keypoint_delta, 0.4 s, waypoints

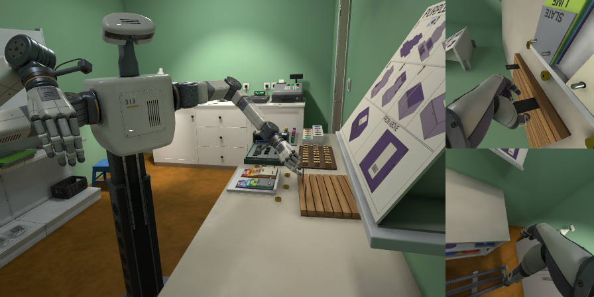R -330 176 596, 0 100 0, 64 0 -77, 96, tips 15 -12 123, 21 106 124, 4 106 125, -13 107 122, -28 104 102. L 306 483 1199, 72 68 -15, 21 0 98, 31, tips 15 -15 124, 15 -79 125, 7 -44 74, -10 -40 66, -21 -39 60. Base. Camera 559, -1 29 96, 100 5 0

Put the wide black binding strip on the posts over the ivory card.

R500500500 L515514499498499493501499507t500496500i500506500m500500500r500500500l500500500
